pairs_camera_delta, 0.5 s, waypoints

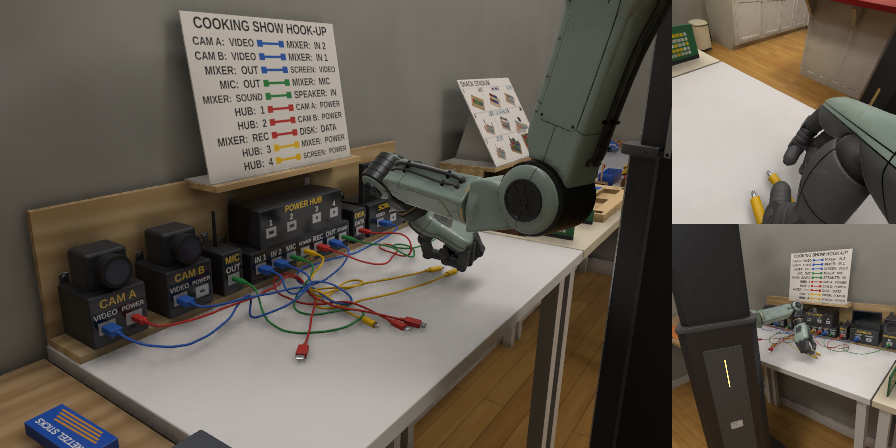R 240 80 1160, 11 73 68, 95 13 -30, 12, tips 23 34 129, 24 78 131, 8 53 89, -14 48 80. Base. Camera 426, -1 -96 -27

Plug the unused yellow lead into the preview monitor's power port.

position x=-2 y=+11 z=-4 rotation rx=-0.5 ry=+1.8 rz=+1.0 grip=-1 thumb thumb_x=+0 thumb_y=+1 thumb_z=+0 middle middle_x=+0 middle_y=+0 middle_z=+0 ring ring_x=+0 ring_y=+0 ring_z=+0 | base forward=+0 left=+0 turn_left=+0.0
